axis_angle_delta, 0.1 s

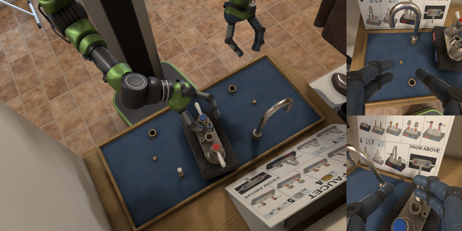R 598 -97 178, 85 25 -47, 28 -96 -1, 30, tips 0 -24 145, 12 23 146, -12 23 147. L 504 139 207, 65 -24 -72, -34 -94 0, 33, tips 0 26 146, 12 -24 147, -12 -24 146. Base. Camera 833 -324 914, -40 19 -90, 63 76 -12

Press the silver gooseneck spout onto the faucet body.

right position: 3.3 7.7 -2.2; rotation: 0.10 -0.60 0.79 4.1; gripper: 3.0; thumb: 0.0 0.0 0.0; index: 0.0 0.0 0.0; middle: 0.0 0.0 0.0
left position: -1.2 5.8 0.2; rotation: -0.21 -0.80 0.55 6.3; gripper: 3.3; thumb: 0.0 0.0 0.0; index: 0.0 0.0 0.0; middle: 0.0 0.0 0.0
base: 0.0 0.0 0.0
